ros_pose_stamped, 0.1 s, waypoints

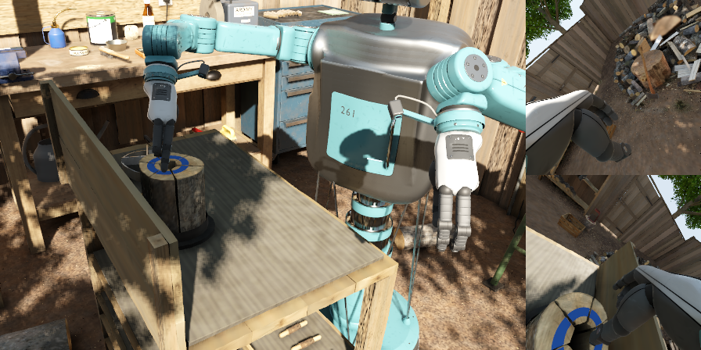R 644 -173 216, 9 -3 -100, 71 70 4, 61, tips 15 -1 125, 18 98 126, 5 53 105. L 586 351 243, 3 8 -100, -87 -48 -7, 47, tips 16 -15 125, 21 -78 126, 4 -78 126. Base. Camera 1174 482 620, -69 -54 -48, -62 78 2
right_pose: {position: {x: 0.6442, y: -0.1728, z: 0.2158}, orientation: {x: 0.385, y: 0.922, z: 0.003, w: 0.047}}
right_gripper: {position: 0.0614}
right_thumb: {thumb_x: 0.0150, thumb_y: -0.0013, thumb_z: 0.1254}
right_index: {index_x: 0.0177, index_y: 0.0976, index_z: 0.1263}
right_middle: {middle_x: 0.0048, middle_y: 0.0527, middle_z: 0.1047}
left_pose: {position: {x: 0.5863, y: 0.3508, z: 0.2429}, orientation: {x: -0.861, y: 0.507, z: 0.008, w: 0.044}}
left_gripper: {position: 0.0474}
left_thumb: {thumb_x: 0.0156, thumb_y: -0.0153, thumb_z: 0.1247}
left_index: {index_x: 0.0212, index_y: -0.0779, index_z: 0.1255}
left_middle: {middle_x: 0.0038, middle_y: -0.0776, middle_z: 0.1256}
base: {forward: 0.0000, left: 0.0000, turn_left: 0.000}

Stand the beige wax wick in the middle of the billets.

right_pose: {position: {x: 0.6437, y: -0.1729, z: 0.2154}, orientation: {x: 0.381, y: 0.923, z: 0.001, w: 0.053}}
right_gripper: {position: 0.0711}
right_thumb: {thumb_x: 0.0150, thumb_y: -0.0122, thumb_z: 0.1232}
right_index: {index_x: 0.0155, index_y: 0.1052, index_z: 0.1237}
right_middle: {middle_x: 0.0060, middle_y: 0.0435, middle_z: 0.0742}
left_pose: {position: {x: 0.5863, y: 0.3508, z: 0.2430}, orientation: {x: -0.861, y: 0.507, z: 0.008, w: 0.044}}
left_gripper: {position: 0.0485}
left_thumb: {thumb_x: 0.0157, thumb_y: -0.0154, thumb_z: 0.1247}
left_index: {index_x: 0.0211, index_y: -0.0786, index_z: 0.1255}
left_middle: {middle_x: 0.0038, middle_y: -0.0777, middle_z: 0.1256}
